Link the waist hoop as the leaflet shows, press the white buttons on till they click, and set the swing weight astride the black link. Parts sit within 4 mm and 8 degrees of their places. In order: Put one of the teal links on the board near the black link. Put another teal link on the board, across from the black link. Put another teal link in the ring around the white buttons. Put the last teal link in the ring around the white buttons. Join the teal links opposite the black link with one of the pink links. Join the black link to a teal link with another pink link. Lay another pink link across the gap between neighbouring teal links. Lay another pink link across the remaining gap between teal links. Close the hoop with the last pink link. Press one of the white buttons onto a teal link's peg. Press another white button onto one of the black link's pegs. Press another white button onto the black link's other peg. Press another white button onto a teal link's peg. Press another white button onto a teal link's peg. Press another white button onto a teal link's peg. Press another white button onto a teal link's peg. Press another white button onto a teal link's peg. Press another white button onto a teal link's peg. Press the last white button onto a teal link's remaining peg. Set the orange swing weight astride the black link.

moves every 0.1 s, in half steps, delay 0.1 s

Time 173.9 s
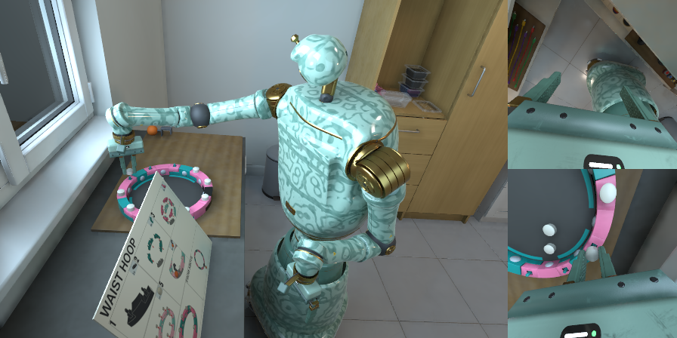C533 R402670494500600500409500459023e462626532 L550714396500600500456500590110e614674427

R500504500
hold
hold
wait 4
R501504502
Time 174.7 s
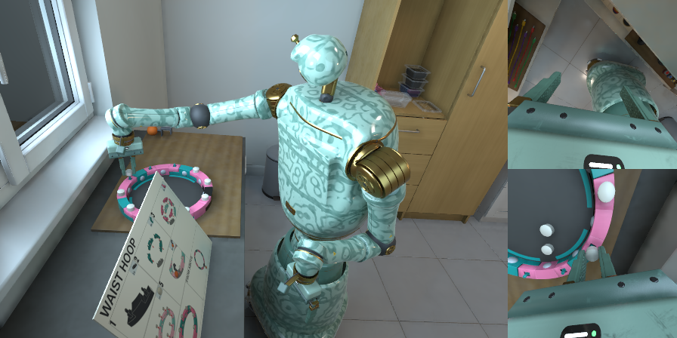C533 R402671493500600500409500458023e462627532 L550714396500600500456500590110e614674427

R501508502
R500510500
R500510500
R500510500
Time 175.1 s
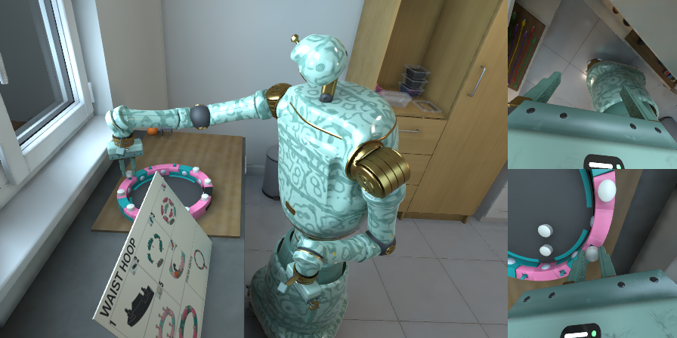C533 R402672494500600500409500458023e462627532 L550713396500600500456500590110e614674427

R502512499
hold
R500502500
hold
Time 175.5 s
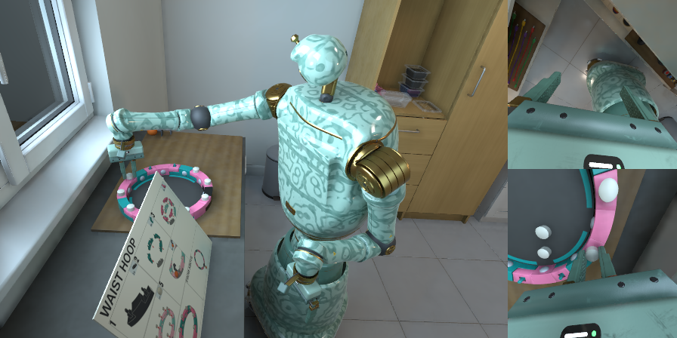C533 R402675494500600500409500458023e463628531 L550713396500600500456500590110e614674427

hold
R501506502
R501514502
R502514499
R502512499
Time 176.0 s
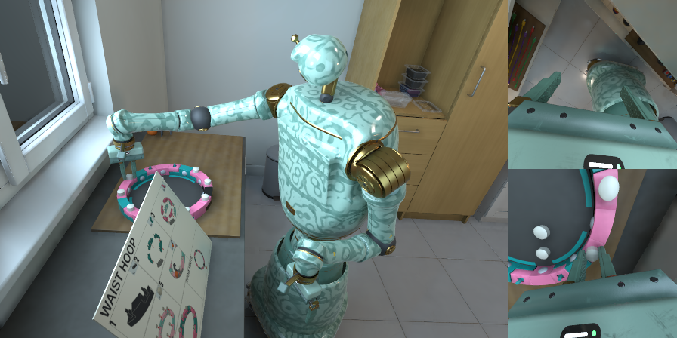C533 R402676494500600500409500458023e463629531 L551713396500600500456500590110e614674427

hold
hold
hold
R502502499
R502494499
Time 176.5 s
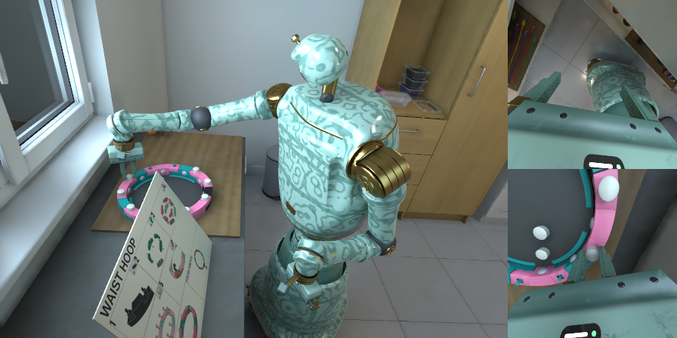C533 R402676494499600500409499458023e463629531 L551714396500600500456500590110e614674427

R500490500
hold
hold
hold
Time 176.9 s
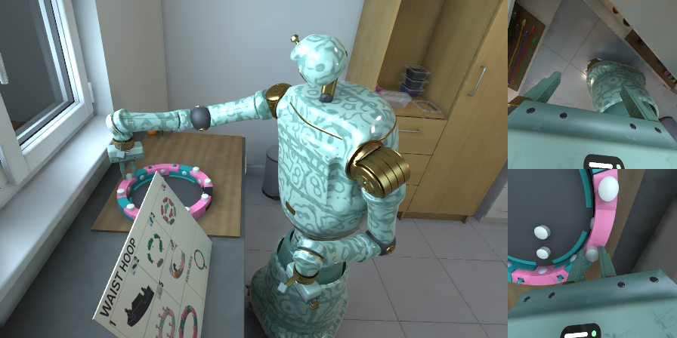C533 R401675494500600500409500458023e463629531 L550713396500600500456500590110e614674427

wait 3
R502500499
R502504499499500498513
R502504499
R503500501500500500500
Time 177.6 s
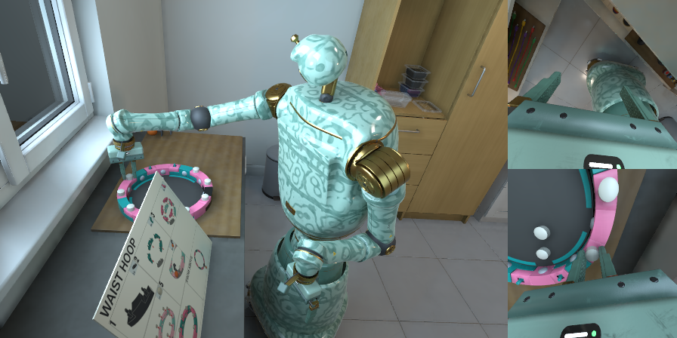C533 R402676493500600500409500458036e463629531 L550713396500600500456500590110e614674427

hold
hold
hold
R500486500
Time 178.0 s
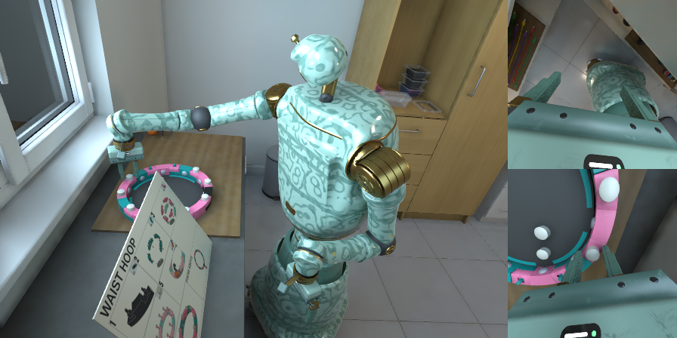C533 R402676494500600500409500458036e463629531 L550713396500600500456500590110e614674427

R504472501500500500508
R527464498
R553464495
R580476495
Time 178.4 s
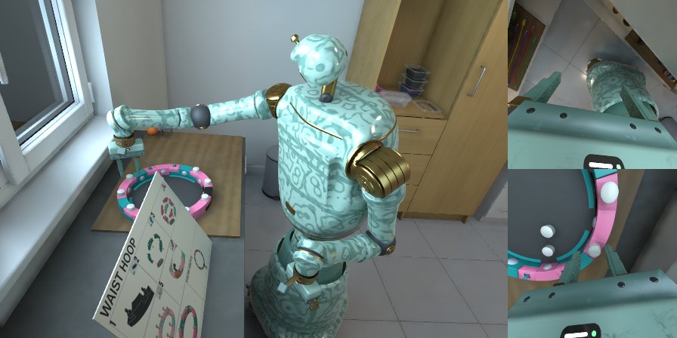C533 R404671493500600500409500458044e463628534 L550714396500600500456500590110e614674427

R597494493
R587514495e521518546
R564524496
R535526497
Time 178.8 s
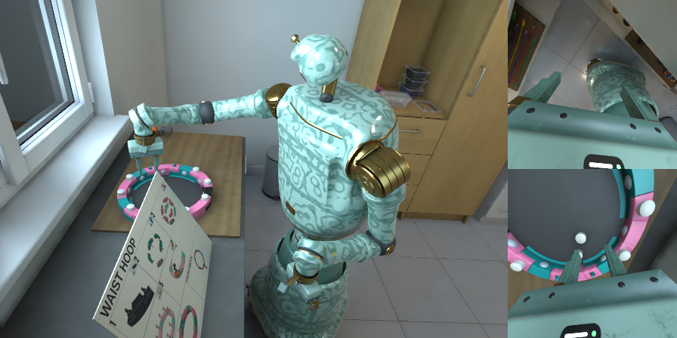C533 R422669492499600500409499458044e467630546 L551713396500600500456500590110e614674427

R516522499
R506514500
R502508499
hold
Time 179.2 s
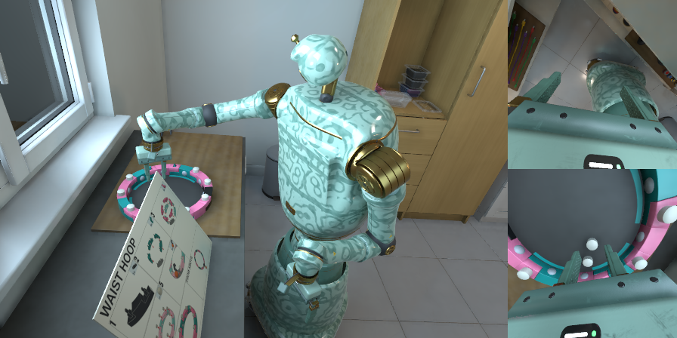C533 R426674491500600500409500458044e469632548 L550714396500600500456500590110e614674427

hold
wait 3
R502508499
R502516499
R502528499
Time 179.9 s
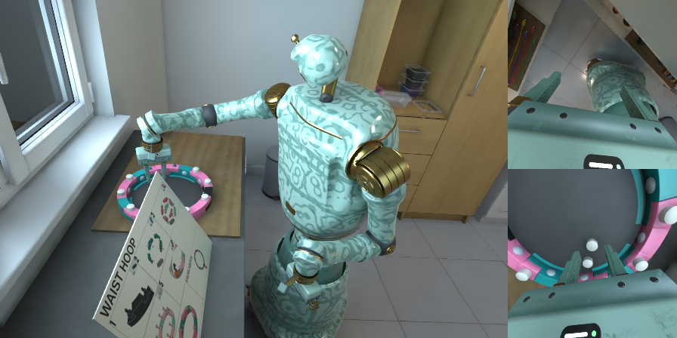C533 R426675491500600500409500458044e469633548 L551713396500600500456500590110e614674427

R501534502
R501530502
R500522500
R500514500
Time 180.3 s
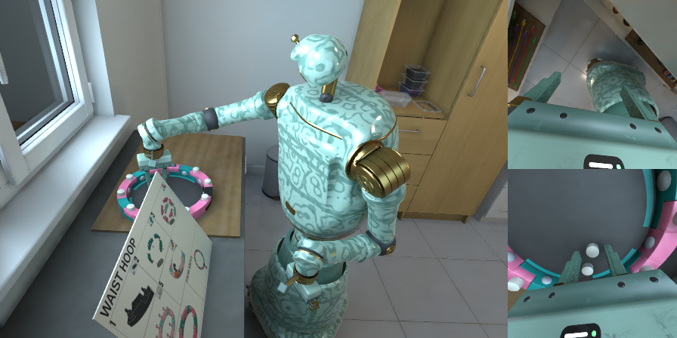C533 R427681491500600500409500458044e470637547 L550714396500600500456500590110e614674427

R502508499
hold
hold
R500498500500500500460
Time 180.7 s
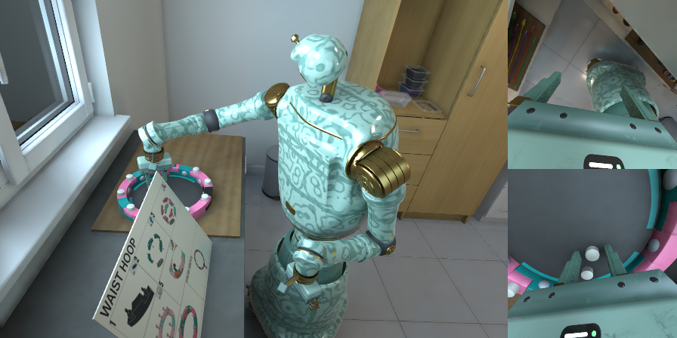C533 R427683491500600500409500458044e471638547 L550713396500600500456500590110e614674427

R500498500500500500460
R500500500500500500460
R502500499500500500490
R503500501500500500490
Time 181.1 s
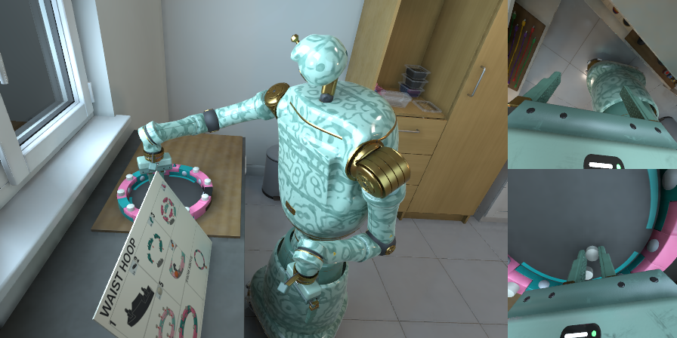C533 R426683491500600500409500458023e471638547 L551713396500600500456500590110e614674427

R501500502500500500490
hold
hold
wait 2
R500486500
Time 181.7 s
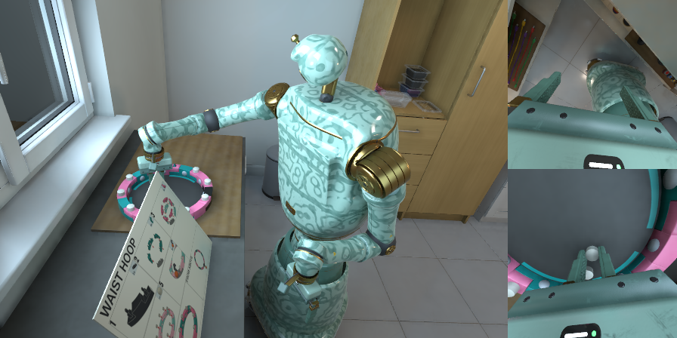C533 R427683491500600500409500458023e471638547 L551714396500600500456500590110e614674427

R500470500
R499448504
R494432515
R475440546
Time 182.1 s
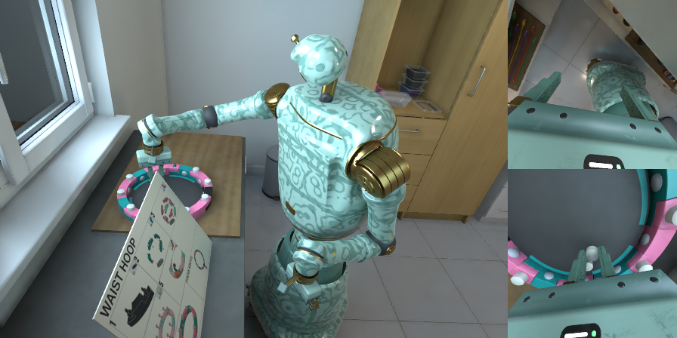C533 R426675492500600500409500458023e469634548 L550714396500600500456500590110e614674427

R458462577e504478532
R456484584
R464500569
R475506546
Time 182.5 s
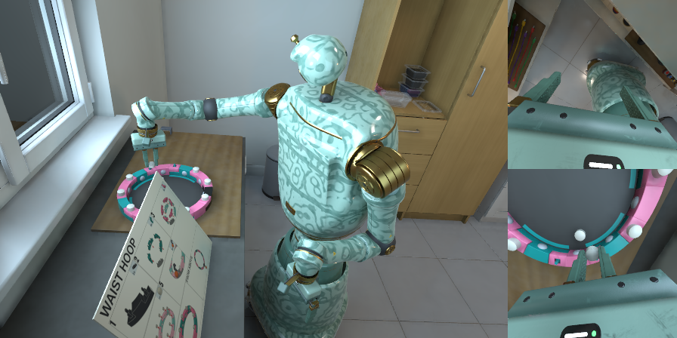C533 R418668507501600500409500458023e470629554 L550713396500600500456500590110e614674427

R487510525
R494510513
R497508505
hold
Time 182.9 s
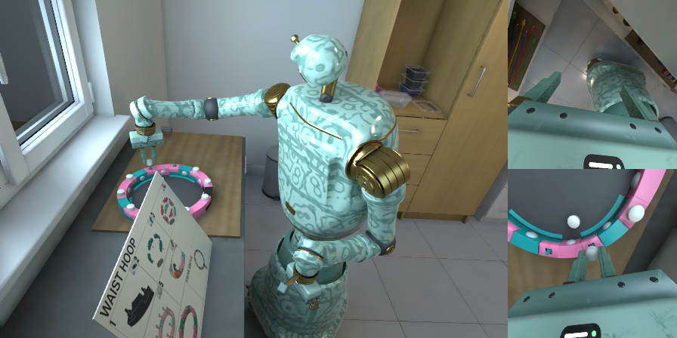C533 R415670512500600500409500458023e471629556 L551713396500600500456500590110e614674427

hold
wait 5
R500504500
R501508497
R501508497
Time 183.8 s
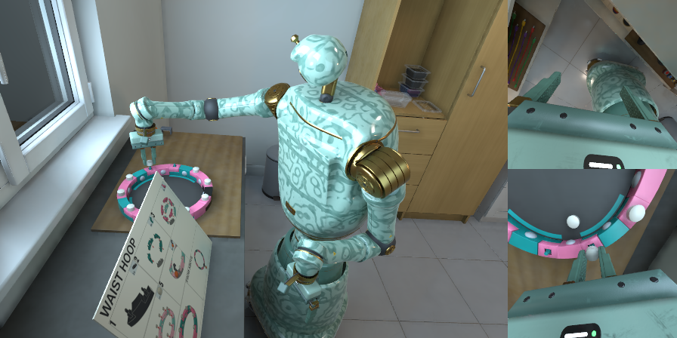C533 R415671512500600500409500458023e471629556 L550713396500600500456500590110e614674427

R500508500
R501512502
R502514499
R502508499
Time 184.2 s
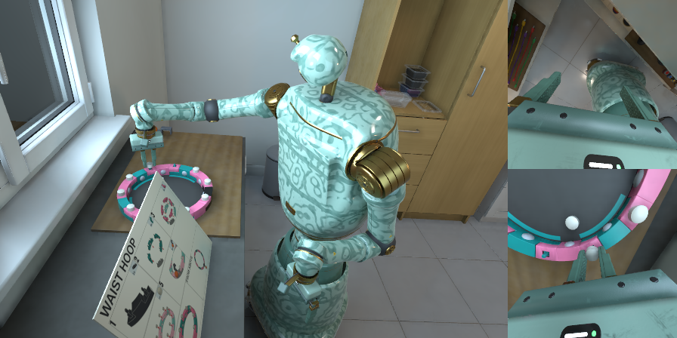C533 R415673512500600500409500458023e471631556 L551713396500600500456500590110e614674427

hold
hold
R500508500
R500514500
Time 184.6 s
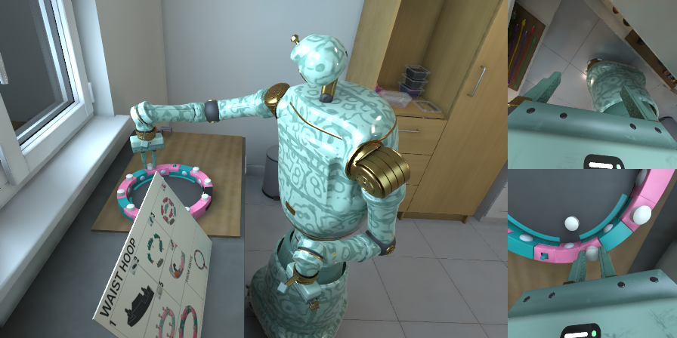C533 R415675512500600500409500458023e471631556 L551713396500600500456500590110e614674427

R500514500
R500514500
R500516500
hold
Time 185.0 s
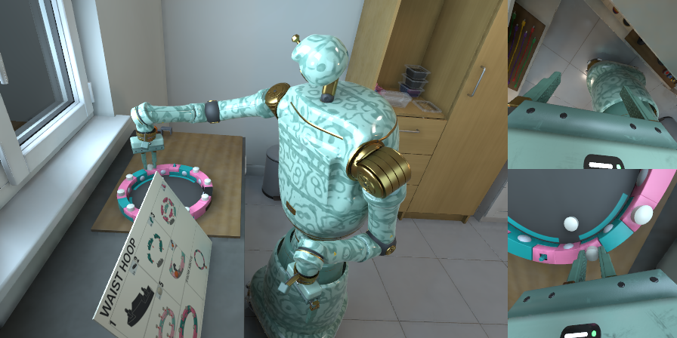C533 R415676512500600500409500458023e472632555 L551714396499600500456500590110e614674427

hold
R500504500
R500494500
R500492500
R502492499
R502494499
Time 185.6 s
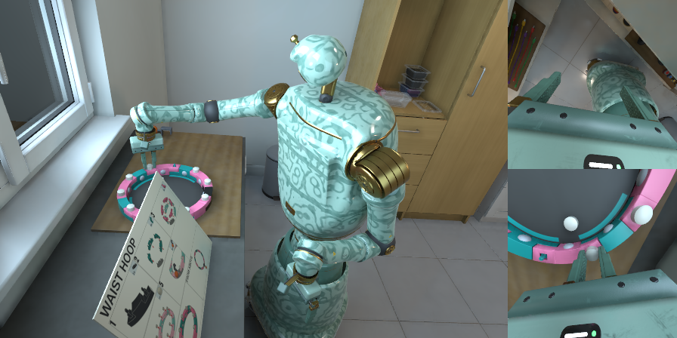C533 R415675512500600500409500458023e471631555 L550714396500600500456500590110e614674427

hold
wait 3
R500500500
R500504500498500501513
R502504499
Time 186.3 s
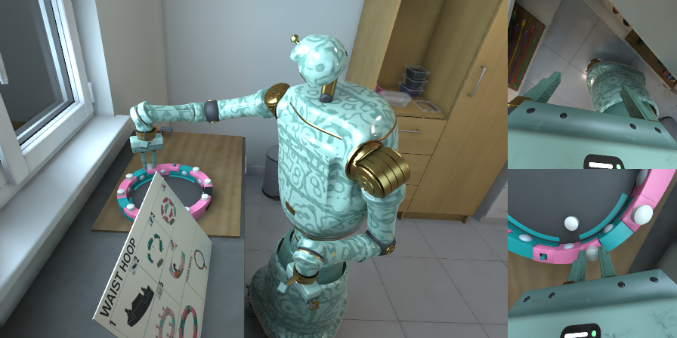C533 R415675512500600500409501458023e471631555 L550713396500600500456500590110e614674427

hold
hold
hold
hold
R500486500500500500508
